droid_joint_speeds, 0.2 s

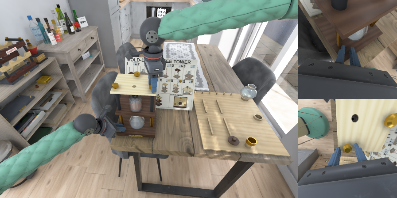R joints 118 36 -113 120 106 -74 -19, 630 -68 292, 1 0 -100, 99 11 1, 42. L joints 27 47 -48 129 47 -58 7, 623 85 43, 41 -59 -70, -82 -57 0, 16. Torso joints 640. Base. Camera 144 -7 647, 75 -7 -66, -9 -100 0

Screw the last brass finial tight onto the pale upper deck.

[-0.15, 0.05, 0.17, 0.00, -0.08, -0.12, -1.90, 0.62, 0.00, 0.00, 0.00, 0.00, 0.00, 0.00, 0.00, 0.86, 0.002, 0.000, 0.000, 0.00]
